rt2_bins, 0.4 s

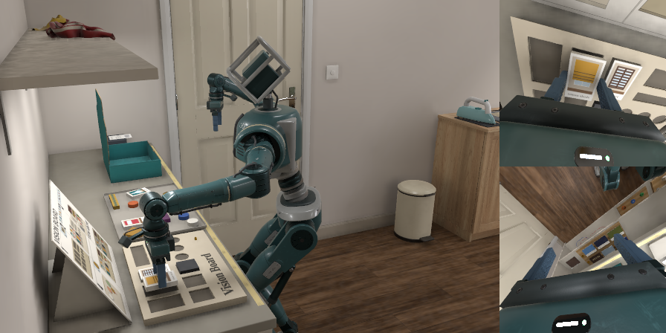R 280 -360 204, 0 0 -100, 0 100 0, 110. L 291 709 56, 0 0 -100, 44 -90 -1, 55. Base. Camera -56 1843 767, 8 -94 -33, -100 -8 -2

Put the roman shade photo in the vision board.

0 128 128 128 128 128 128 0 129 129 124 128 128 126 150 128 128 128
